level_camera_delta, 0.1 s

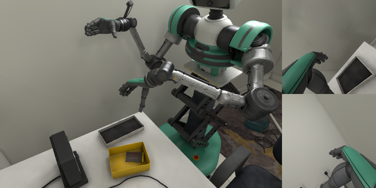R -166 240 773, -6 16 -98, -96 -28 1, 96, tips 15 -12 123, 21 106 124, 4 106 125, -13 107 122, -28 104 102. L -29 493 617, -39 89 -24, 54 0 -84, 96, tips 15 16 121, 21 -110 121, 4 -110 123, -13 -111 119, -28 -107 100. Camera 667, 1 59 81, 100 -1 0

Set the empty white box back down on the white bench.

R500500500 L501498500500500500500t500500500i500500500m500500500r500500500l500499499
